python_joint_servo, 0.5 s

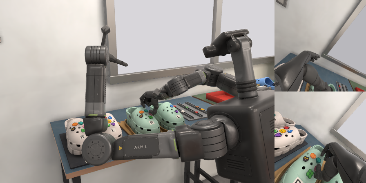R joints 118 7 -87 109 46 -95 97, 526 92 117, 34 8 -94, 94 5 35, 17, tips 17 23 106, 17 68 108, 6 43 74, -10 40 66, -22 40 58. L joints 91 47 -14 99 82 -82 76, 565 232 359, 21 -90 -38, -98 -21 -3, 96, tips 15 12 123, 21 -106 124, 4 -106 125, -13 -107 122, -28 -104 102. Torso joints 122. Base. Camera -279 761 509, 76 -58 -27, -61 -79 -3
right.servo_j([2.061, 0.129, -1.514, 1.904, 0.804, -1.657, 1.690])
right.gripper.move(0.017)
right.move_thumb(0.017, 0.023, 0.106)
right.move_index(0.017, 0.068, 0.108)
right.move_middle(0.006, 0.043, 0.074)
right.move_ring(-0.010, 0.040, 0.066)
right.move_little(-0.022, 0.040, 0.058)
left.servo_j([1.584, 0.821, -0.250, 1.726, 1.431, -1.429, 1.328])
left.gripper.move(0.096)
left.move_thumb(0.015, 0.012, 0.123)
left.move_index(0.021, -0.106, 0.124)
left.move_middle(0.004, -0.106, 0.125)
left.move_ring(-0.013, -0.107, 0.122)
left.move_little(-0.028, -0.104, 0.102)
torso.move(0.122)
base.move(0.000, 0.000, 0.000)

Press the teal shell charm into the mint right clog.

right.servo_j([2.067, 0.124, -1.506, 1.902, 0.811, -1.665, 1.689])
right.gripper.move(0.009)
right.move_thumb(0.017, 0.030, 0.106)
right.move_index(0.017, 0.063, 0.108)
right.move_little(-0.021, 0.039, 0.060)
